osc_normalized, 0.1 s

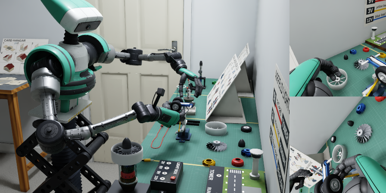R 526 -44 149, -2 100 1, 84 2 -54, 41, tips 16 18 124, 24 75 125, 6 73 125, -10 43 56, -22 41 51. L 560 131 157, 0 -52 -85, -96 22 -14, 56, tips 15 -11 125, 24 -82 125, 6 -82 126, -10 -40 66, -21 -39 59. Base. Camera 764 -1401 617, -25 92 -29, 97 26 -2

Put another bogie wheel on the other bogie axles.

[-0.001, 0.013, -0.004, 0.000, 0.000, 0.000, 0.46, 0.000, 0.000, 0.000, 0.000, 0.000, 0.000, 0.000, 0.000, 0.000, 0.000, 0.000, 0.000, 0.000, 0.000, 0.000, 0.000, 0.000, 0.000, 0.000, 0.000, 0.000, -0.17, 0.000, 0.000, 0.000, 0.000, 0.000, 0.000, 0.000, 0.000, 0.000, 0.000, 0.000, 0.000, 0.000, 0.000, 0.000, 0.000, 0.000, 0.000]
